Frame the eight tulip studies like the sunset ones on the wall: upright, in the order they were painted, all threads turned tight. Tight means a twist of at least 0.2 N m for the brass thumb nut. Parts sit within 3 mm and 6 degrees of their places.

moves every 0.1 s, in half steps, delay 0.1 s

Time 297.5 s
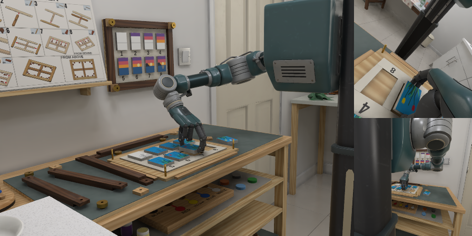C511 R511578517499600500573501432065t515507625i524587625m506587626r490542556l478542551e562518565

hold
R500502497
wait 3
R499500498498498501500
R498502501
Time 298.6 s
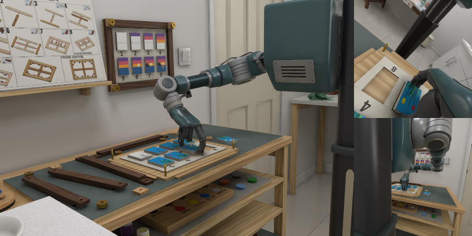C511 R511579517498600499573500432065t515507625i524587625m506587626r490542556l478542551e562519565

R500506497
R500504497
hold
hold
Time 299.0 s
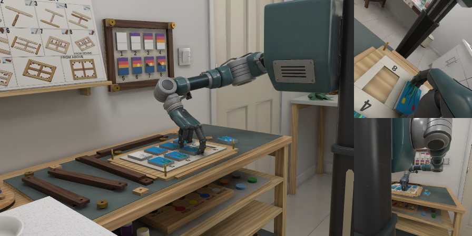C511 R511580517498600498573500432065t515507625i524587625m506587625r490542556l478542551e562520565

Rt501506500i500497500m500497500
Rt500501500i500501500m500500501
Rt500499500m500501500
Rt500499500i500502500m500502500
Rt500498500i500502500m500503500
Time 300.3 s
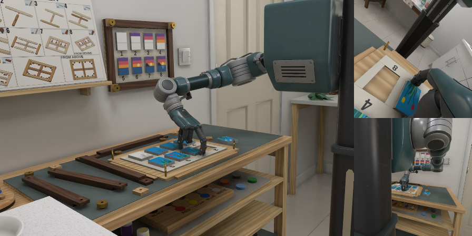C511 R511580517499600499573500432078t515500624i524593625m507595625r490542556l478542551e562520565

R515470514500504500500m500498500r500498503l500500503
R531468532500508500500r500498506l500499504
R549472553500512500500r500499504l501497504e559482551
R565484571502514499500m500499500r500500503l501498504e580482558
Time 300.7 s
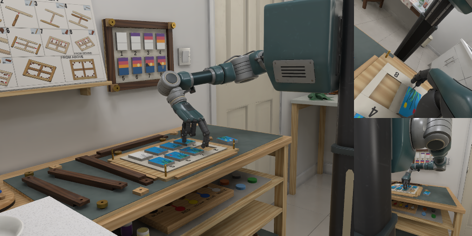C511 R515575522499600499571500429078t515500624i524593625m507594625r490540561l478541555e566518569

R577492585500518497500r500500502l501499504e597486558
R583498590500518497500r500500502l500500503e608490552
R585500592500518497500r500500502e612490544
R579500584502518499500r500500502e604490533
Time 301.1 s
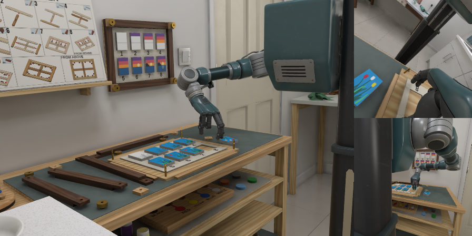C511 R532573540499600499561500421078t515500624i524593625m507593626r490540564l479539559e586514581

R570500575502516499500r500500502e592486524
R557506560500514497500e571488515
R538516542500510497500
R521516522
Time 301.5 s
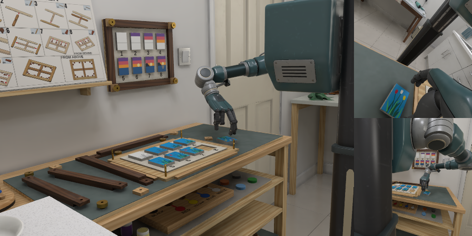C511 R545574555500600499552499415078t515500624i524593625m507593626r490540566l479539559e605512587

R509510508
R502502499500500500500
hold
hold
hold
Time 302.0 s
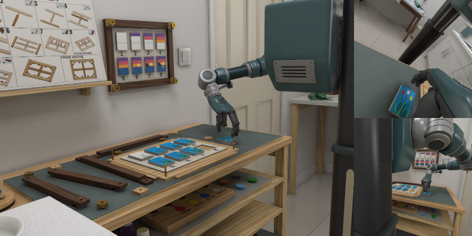C511 R547576557501600499551499414078t515500624i524593625m507593626r490540566l479539559e608512587

hold
R499498498
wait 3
R502504499
R503512498
R502520496
R500524497501502502500
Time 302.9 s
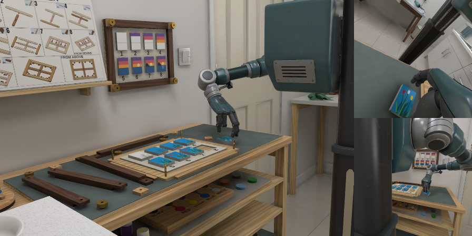C511 R547577558501600499551499414078t515500624i524593625m507593626r490540566l479539559e608513587

R500524497
R500522497
R500516497
R500508497
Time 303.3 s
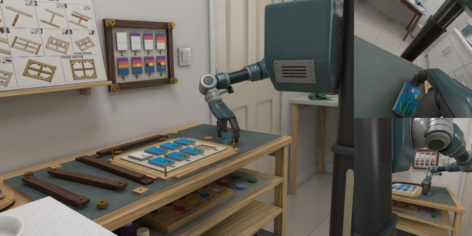C511 R547582558500600500550500414078t515500624i524593625m507593626r490540566l479539559e608515586

R500502497
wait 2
Rt500505500i500495500m500495500
hold
Rt500505500i500495500m500495500
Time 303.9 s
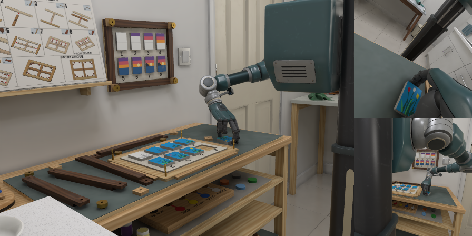C511 R547583558500600500550500414075t515501624i524592625m507592626r490540566l479539559e608515586

Rt500504500i500495500m500495500
Rt499500500i500495500m500495500
Rt500503500i500499500m500499499
Rt500509500i499499500m500499499r500500499l500500499
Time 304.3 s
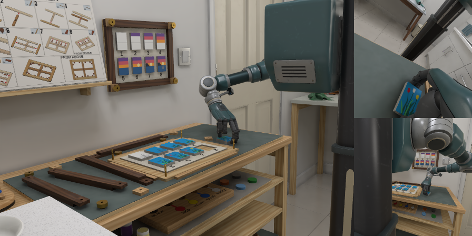C511 R547583558500600500550500414067t515503624i524586625m507586626r490540566l479539559e608515586

Rt501514500i499497500m500497499r500500497l501500497
R499496496500504500500i499495500m500495500
R495488494500512500500t501512500i500493500m500493500r500500497l501501497
R492474489500528500500r500500497
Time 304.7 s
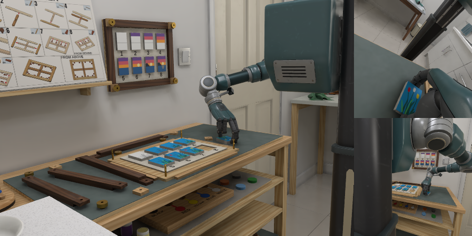C511 R547583557500600500548500412066t515507624i523587625m507587625r490540563l479539557e608515586

R487460482502544499500r500500497l500500498
R483456477500560500500t500512500r500500497l500500498e536482506
R478462474500570500500e544484505
R478476474500576500500r500501497l500501498e548490502
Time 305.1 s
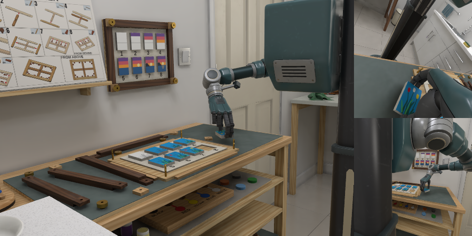C511 R544575554500600500515500401065t515506624i524587625m507587625r490540559l479540554e613513587

R477490472500578500500e549496499
R477496472498578501500e548498497
R479500471498578501500r499501499l500501499e545496497
R479500471501578502500
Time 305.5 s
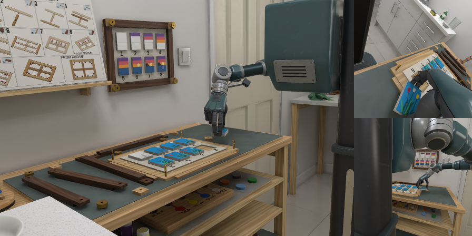C511 R539573548501600500460500408065t515506625i524587625m507587625r490541557l479541552e622512587

R479500471501578502500
R479500471500576500500r500502499
R479500471498576501500e513526491
R479500471500576500500e505544486
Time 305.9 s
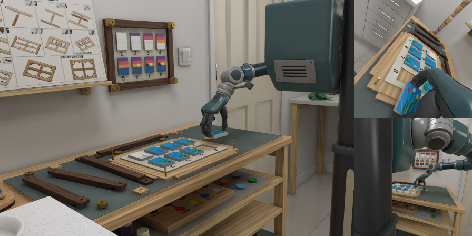C511 R535573543501600500418501443065t515506625i524587625m507587625r490543556l478542551e628511586

R479500471500576500500
R476498471501578502500
R474500472501580502500
R475500473501580502500
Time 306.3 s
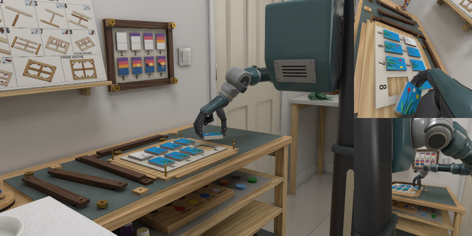C511 R530573537500600500400500494065t515506625i524587625m507587625r490543556l478542551e626521583

R475500473500580500500
R478504474500576500500
R479516475502568499500e419554460
R485524479502556499500e431538466
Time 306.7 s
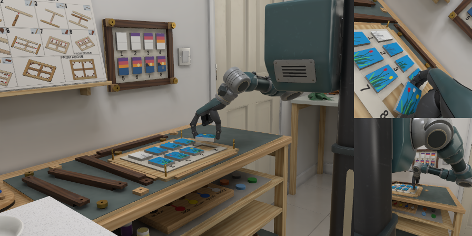C511 R525574532499600499412500548065t515506625i524587625m507587625r490543556l478542551e612536576

R489524485502540499500
R496518491502522499500
R498508494502510499500
hold
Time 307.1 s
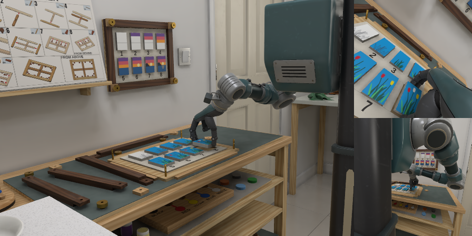C511 R523578530499600500427500568065t515506625i524587625m507587625r490543556l478542551e601543570

hold
R500502497
R500504497500500497500
R502506496
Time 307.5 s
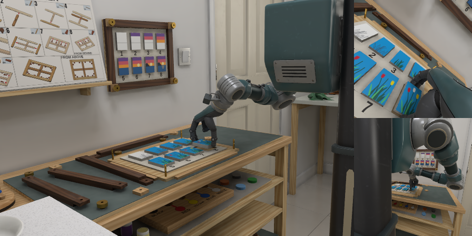C511 R523578530500600500427500569065t515506625i524587625m507587625r490543556l478542551e601544569

R500504497
R500506497499500498500t501513500m499494499
R500508497
R500508497
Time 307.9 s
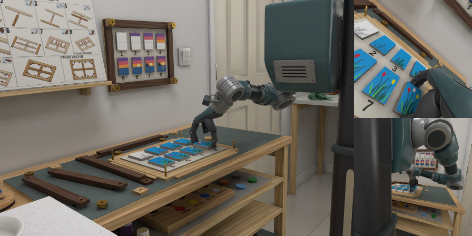C511 R523580530501600499428501569065t515506625i524587625m506587625r490543556l478542551e601544569

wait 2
Rt501510500i500495500m500496500
Rt500503500i500498500m500498500
R500502497t500499500i500501500m500501500
Rt500499500i500502500
Rt500499500i500502500m500502500
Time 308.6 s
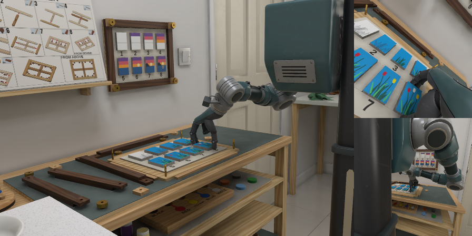C511 R523580530501600500428501569067t516505625i524587625m506587625r490543556l478542551e601544569

Rt500498500i500503500m500503500
Rt500496500i500505500m500505500
Rt500497500i500505500m500505500
Ri500504500m500505501
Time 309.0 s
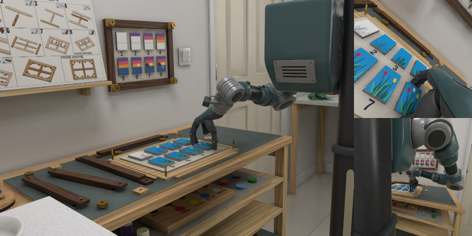C511 R523580530501600500427501569073t516502625i524590625m506590625r490543556l478542551e601544569

hold
Ri500499500
R500496500500500500500
R500490500501500502500m500504500
R499476498m500502500r500499501l500500501
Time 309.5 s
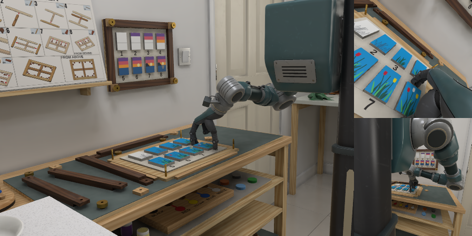C511 R523580530501600500428501569077t516501625i524593625m506593626r490543556l478542551e601544569

R499466496m500499500r500498503l501498503
R499468496m500498500r500497504l500499503
R500478497r500499506l501497504
R500488497r500499504l501499505
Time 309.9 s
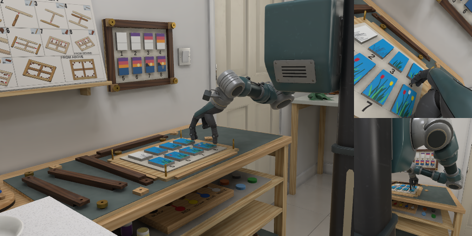C511 R523575530500600500428500569078t516501625i524593625m506594625r490541559l478540554e599543569

Rt499500500
Rr500500502l500500503
Rr500500502
R499498498t500502500i500497500m500497500r500500503l500500501
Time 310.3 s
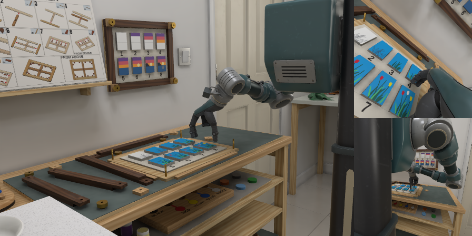C511 R523573530500600500428500569078t515500625i524593625m506593625r490540564l479539559e599543570

R488494501t500508500i500491500m500492500
R473488507t500511500i500488500m500488500e482488506
R449484515t500511500i500488500m500488500e466482505
R429482522t500510500i500488500m500488500e456480500
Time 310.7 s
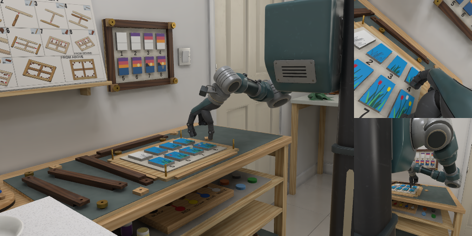C511 R519572531500600500428500569058t515509625i524582625m506583625r490540566l479539560e597542570

R410488526500498500500t500510500i500495500m500495500e449482495
R401494531i500496500m500495500e444482491
R396500531t500501500i500497500r500500499e442482488
R395498533t500500499i500498500r500501500e441480484
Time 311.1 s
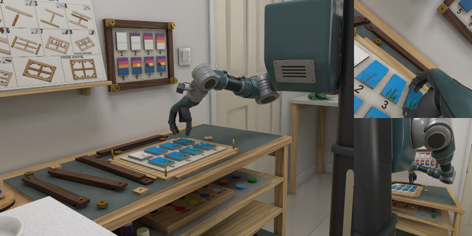C511 R500570538501600500427501568039t515520625i524574625m506574625r490540566l479539560e586538569

R395498533t500502500r500501500e439478481
R396498534t500507499i499497499m500497499r500500499l500500499
R396500534500498503500t500501500i500499500m500499500r500499500l501500500
R398502533t500499500i500501500
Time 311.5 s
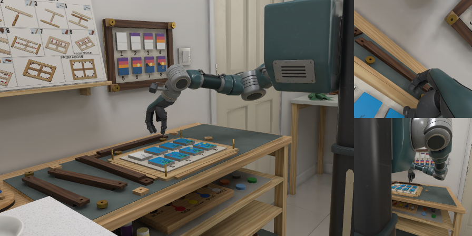C511 R478570545501600500427501568033t515523624i523570625m506571625r490540566l478539559e572533565

R405512530r500500501
R418522523
R440526517
R463522510
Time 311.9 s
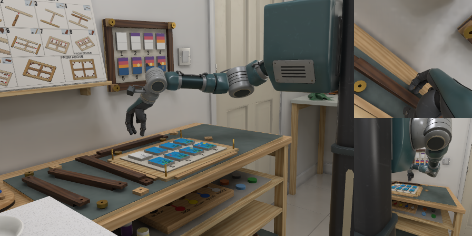C511 R459573551501600499426501568036t515521624i524572625m506572625r490540566l479539560e560529557

R484514505
hold
R502500499
hold
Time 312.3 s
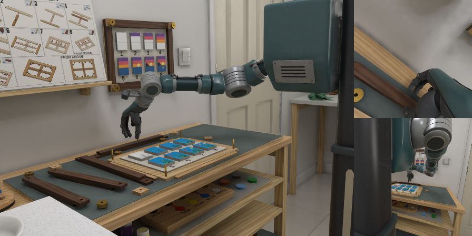C511 R456575552500600500426500568036t515521624i524572625m506572625r490540566l479539560e556528553

hold
hold
R500506497
R498512497502498499500
R498520497e495498494
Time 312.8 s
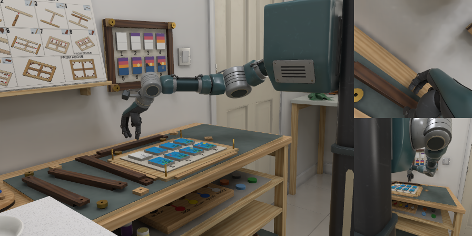C511 R456576552500600500426500568036t515521624i524572625m506572625r490540566l479539560e556529553

R499522496
R502522499
R502522499
R502516499
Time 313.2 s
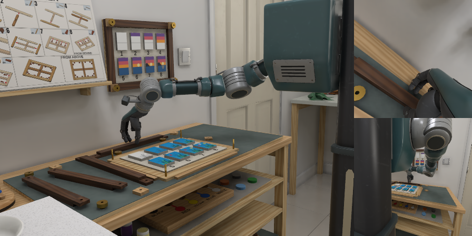C511 R455581552501600500426500567036t515521624i524572625m506572625r490540566l479539560e556529552

R500510497
hold
hold
hold
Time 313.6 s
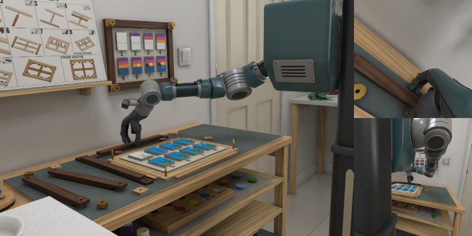C511 R455583552501600500426500567036t515521624i524572625m506572625r490540566l479539560e556530551

Rt500505500i500496500m500495500
hold
Ri500496500m500495500
Rt500504500i500496500m500495500
Ri500496500m500499500
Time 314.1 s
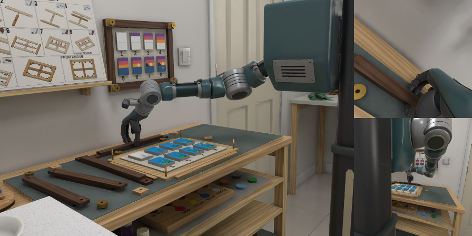C511 R455583552501600500426500567027t515525624i524568625m506567626r490540566l479539560e556530551

Rt500499500i500496500
Rt500507498i500498499m500495498r500500499
Rt502521494i499492498m500488496r500500497l500500498
Rt504534487i498486495m499484493l500500497
Rt504536485i497484494m499483492r500500497
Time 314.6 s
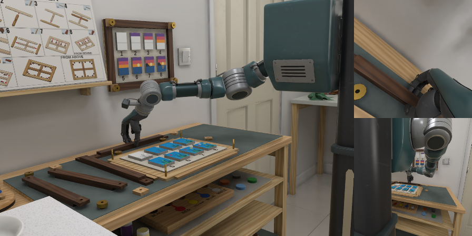C511 R455583552501600500426500567023t515527624i524565625m506565625r490540565l479539558e556530551

R502492499i497483494m499482492r500500497l501500497
R502482499i498483494r500500497
R510462493r500500497l501501498
R524444482r500500497l500500498
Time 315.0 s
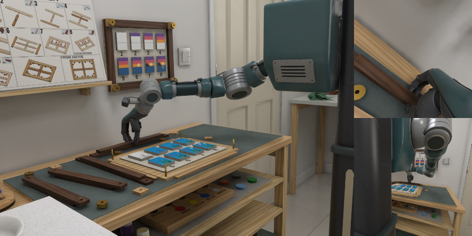C511 R455581552501600500426500567022t515528624i523565625m506565625r491540561l480539555e556530552

R548438464500502500500
R576448444r500501498l500500498e539508536
R582470442e540514530
R564492455e530516518
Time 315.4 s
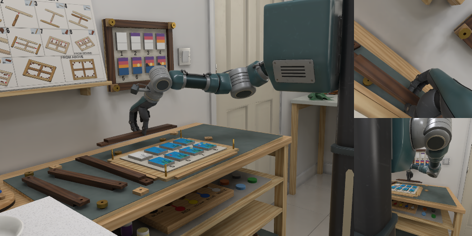C511 R467569544500600501426500567022t515528624i524565625m506565625r491540558l479539553e561530558

R537504473r499501499l500501499
hold
hold
Rr500501499l500501499
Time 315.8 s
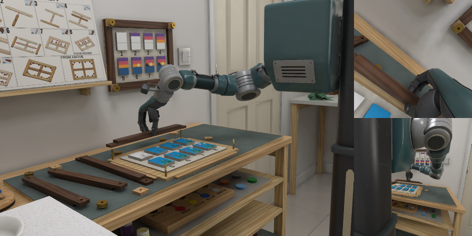C511 R474570540500600500426500568022t515528624i524565625m506565625r490541557l479540552e566533560

hold
R500498497500502500500r500496502
Rr500496502
hold
hold
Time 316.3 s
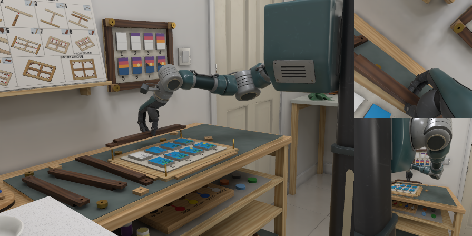C511 R474570540501600500427500568022t515528624i524565625m506565625r490538558l478541551e566533560

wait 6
R500502497501498502500
R500504497501496502500
R500506497500496500500
R500506497
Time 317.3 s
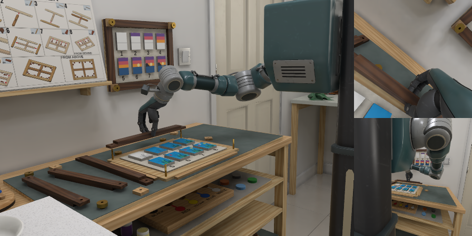C511 R474570540500600501426500567022t515528624i524565625m506565625r490538558l478541551e566533560

R500508497
R500510497
R500510497
R500512497
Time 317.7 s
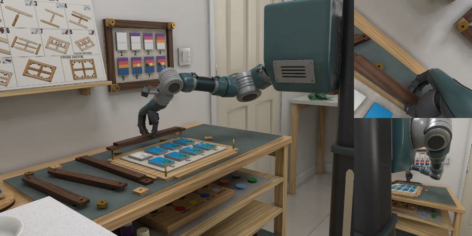C511 R474572540500600500425500567022t515528624i524565625m506565625r490538558l478541551e567534560

R500512497
R500512497
hold
hold
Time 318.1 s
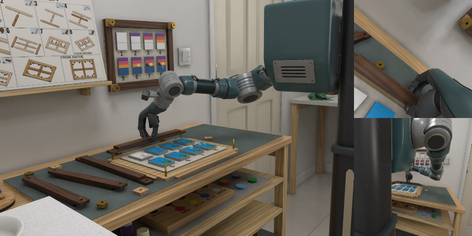C511 R474575539500600500425500566022t515528624i524565625m506565625r490538558l478541551e567535559

hold
R502500499501500502500
R502502499
R500506497
R499506498
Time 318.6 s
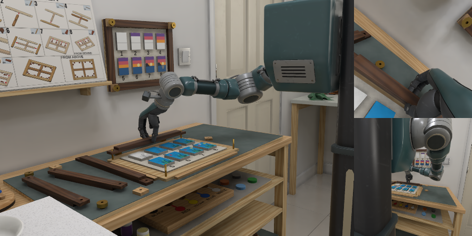C511 R474576540500600501425499566022t515528624i524565625m506565625r490538558l478541551e568535559

R499506498
R500506497
R500504497
hold
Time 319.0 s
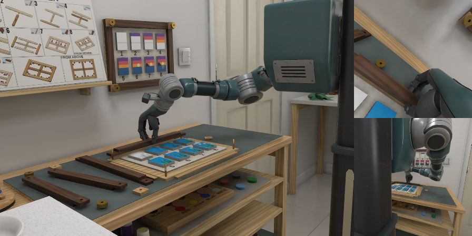C511 R474577539500600501425499566022t515528624i524565625m506565625r490538558l478541551e568536559

hold
hold
R500504497
R500510497
R500514497
